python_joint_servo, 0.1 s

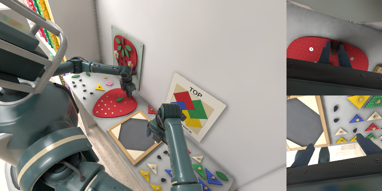R joints 94 71 -87 123 -85 95 -132, 369 -288 168, 1 0 -100, 8 -100 0, 110. L joints 63 29 -71 85 58 -88 54, 541 142 23, 17 2 -99, 4 -100 -1, 20. Torso joints 383. Base. Camera 79 -434 742, 52 49 -70, 75 -66 9
right.servo_j([1.642, 1.231, -1.516, 2.149, -1.486, 1.654, -2.302])
right.gripper.move(0.110)
left.servo_j([1.108, 0.502, -1.233, 1.479, 1.021, -1.535, 0.935])
left.gripper.move(0.020)
torso.move(0.383)
base.move(0.000, 0.000, 0.000)

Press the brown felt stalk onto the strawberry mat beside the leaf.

right.servo_j([1.643, 1.231, -1.515, 2.149, -1.485, 1.655, -2.302])
left.servo_j([1.107, 0.504, -1.231, 1.485, 1.019, -1.531, 0.938])
left.gripper.move(0.028)
